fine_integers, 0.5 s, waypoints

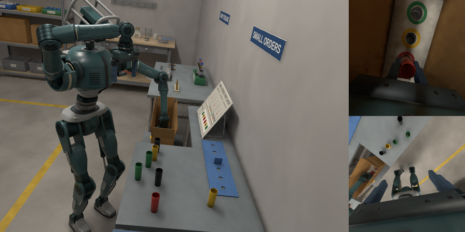R 401 -113 1301, 0 0 -100, 0 -100 0, 110. L 241 484 628, -14 21 -97, 81 58 1, 33. Base. Camera 1198 -932 1685, -47 76 -44, 81 57 12
40062,-11321,130102,-31399,17,-23,11000,24132,48442,62804,-13332,-25935,-1826,3270,0,0,0

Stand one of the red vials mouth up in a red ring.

40061,-11326,130100,-31399,17,-22,11000,24139,48497,59603,-13328,-25940,-1838,0,15,-17,0
